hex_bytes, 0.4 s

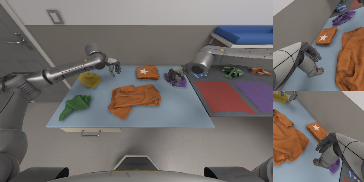R 243 433 467, 0 100 0, -34 0 94, 30, tips 15 28 134, 25 74 136, 6 74 135, -11 74 132. L -157 434 567, 0 100 1, -58 0 -81, 30, tips 15 -27 134, 25 -73 135, 7 -74 136, -11 -74 132. Base. Head 0 48. Camera 1341, 0 75 67, 100 0 0

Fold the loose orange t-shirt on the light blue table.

8A59478648028017E3AC18037E68028018177FE80581B7F97FF81880193A77C86D7B281874DA847FF81E8067FF7D97FA8007E68008007DF7FE800800800800800
